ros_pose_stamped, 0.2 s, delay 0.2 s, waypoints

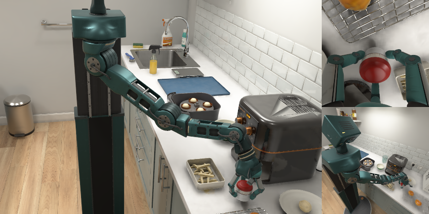R 474 487 50, 0 0 -100, -81 -59 0, 55, tips 0 -36 151, 31 18 151, -32 18 152. Base. Camera 1335 -107 878, -86 25 -44, 25 97 5
pose: {position: {x: 0.4745, y: 0.4873, z: 0.0500}, orientation: {x: 0.891, y: -0.455, z: -0.001, w: 0.001}}
gripper: {position: 0.0554}
thumb: {thumb_x: 0.0000, thumb_y: -0.0361, thumb_z: 0.1514}
index: {index_x: 0.0306, index_y: 0.0177, index_z: 0.1513}
middle: {middle_x: -0.0316, middle_y: 0.0182, middle_z: 0.1517}
base: {forward: 0.0000, left: 0.0000, turn_left: 0.000}

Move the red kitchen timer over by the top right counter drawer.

pose: {position: {x: 0.4744, y: 0.4872, z: 0.0338}, orientation: {x: 0.890, y: -0.457, z: -0.005, w: -0.001}}
gripper: {position: 0.0404}
thumb: {thumb_x: 0.0000, thumb_y: -0.0168, thumb_z: 0.1448}
index: {index_x: 0.0081, index_y: 0.0017, index_z: 0.1413}
middle: {middle_x: -0.0076, middle_y: 0.0002, middle_z: 0.1407}
base: {forward: 0.0007, left: 0.0000, turn_left: 0.000}
